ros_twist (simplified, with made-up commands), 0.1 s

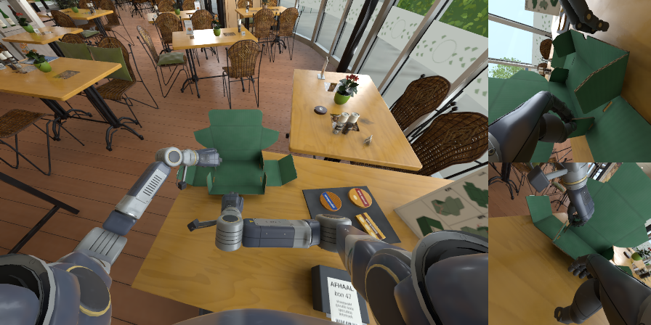R 355 42 38, 9 0 -100, 100 -1 9, 72, tips 15 3 124, 21 91 125, 4 91 125, -12 91 122, -27 93 108. L 583 114 65, 60 -2 -80, 1 100 -1, 0, tips 16 -44 124, 21 -55 125, 7 -55 126, -11 -40 117, -27 -50 109. Base. Head -3 52. Camera 104 -4 657, 62 -3 -78, -5 -100 0

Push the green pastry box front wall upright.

right_twist: {linear: {x: 0.037, y: 0.013, z: 0.016}, angular: {x: 0.00, y: 0.04, z: -0.04}}
right_gripper: {position: 0.073}
right_thumb: {thumb_x: 0.000, thumb_y: 0.000, thumb_z: 0.000}
right_index: {index_x: 0.000, index_y: 0.000, index_z: 0.000}
right_middle: {middle_x: 0.000, middle_y: 0.000, middle_z: 0.000}
right_ring: {ring_x: 0.000, ring_y: 0.000, ring_z: 0.000}
right_little: {little_x: 0.000, little_y: 0.000, little_z: 0.000}
left_twist: {linear: {x: 0.000, y: 0.000, z: 0.000}, angular: {x: 0.00, y: 0.00, z: 0.00}}
left_gripper: {position: 0.000}
left_thumb: {thumb_x: 0.000, thumb_y: 0.000, thumb_z: 0.000}
left_index: {index_x: 0.000, index_y: 0.000, index_z: 0.000}
left_middle: {middle_x: 0.000, middle_y: 0.000, middle_z: 0.000}
left_ring: {ring_x: 0.000, ring_y: 0.000, ring_z: 0.000}
left_little: {little_x: 0.000, little_y: 0.000, little_z: 0.000}
cmd_vel: {linear: {x: 0.000, y: 0.000}, angular: {z: 0.00}}
head: {pan: 0.00, tilt: 0.00}
